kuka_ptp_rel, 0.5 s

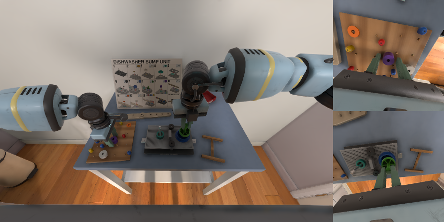R joints 127 26 -101 107 -80 82 -107, 446 -77 129, 0 0 -100, 10 -99 0, 14. L joints 124 51 -117 115 89 -70 -26, 440 248 29, 0 0 -100, -100 -1 0, 43. Torso joints 436. Base. Head 0 46. Camera 178 1 488, 69 0 -72, 0 -100 0

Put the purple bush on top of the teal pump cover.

R: PTP_REL {A1 -0.83, A2 -0.90, A3 -0.25, A4 -0.40, A5 -0.76, A6 -0.66, A7 0.09}
R: GRIP(8.5)
L: PTP_REL {A1 -0.03, A2 0.13, A3 -0.02, A4 -0.03, A5 -0.01, A6 0.05, A7 -0.15}
